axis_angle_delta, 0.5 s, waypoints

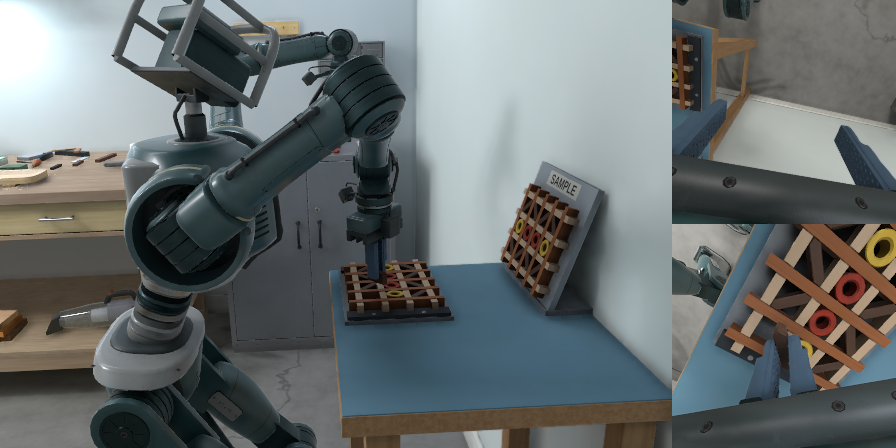R 339 6 77, 2 4 -100, 68 73 4, 11. L 306 393 280, 0 0 -100, 0 100 0, 110. Base. Camera 235 -1035 491, 3 96 -29, 100 -4 -3

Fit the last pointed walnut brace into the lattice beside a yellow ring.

right position: -1.3 -0.9 -1.9; rotation: -0.52 0.42 -0.74 2.7; gripper: 0.0
left position: 0.0 0.0 0.0
base: 0.0 0.0 0.0
